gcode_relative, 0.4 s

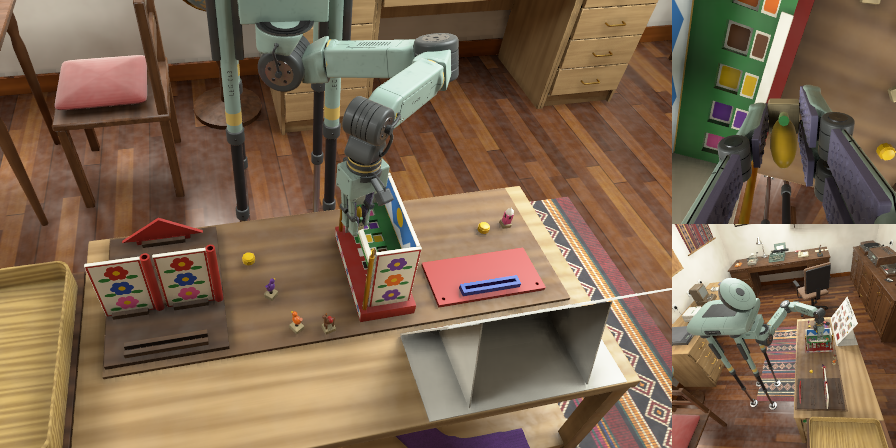R 672 101 939, 0 0 -100, 37 -93 1, 21. Base. Camera 1439 -100 1782, -66 14 -74, 15 99 5

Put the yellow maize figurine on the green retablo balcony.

G91 G1 X-5.3 Y42.3 Z-24.0 A0.0 B0.0 C-14.8 S0.0
